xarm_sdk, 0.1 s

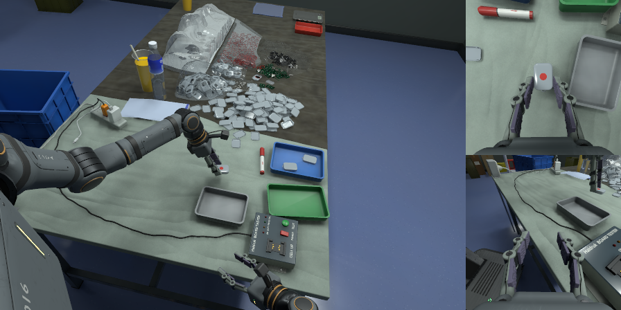R 452 41 68, -21 90 -38, 97 22 0, 54. L 602 370 73, 36 -23 -90, -52 -85 1, 38. Camera 233 -213 865, 41 55 -73, 84 -55 6
right.set_servo_cartesian([452.4, 40.9, 68.2, 179.7, -67.9, 103.1])
right.set_gripper_position(433)
left.set_servo_cartesian([601.8, 369.6, 73.3, 179.1, -25.3, -31.1])
left.set_gripper_position(301)

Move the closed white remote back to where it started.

right.set_servo_cartesian([452.5, 40.5, 68.1, 179.5, -68.0, 103.4])
left.set_servo_cartesian([626.6, 404.1, 42.2, 180.2, -25.1, -24.2])
left.set_gripper_position(271)
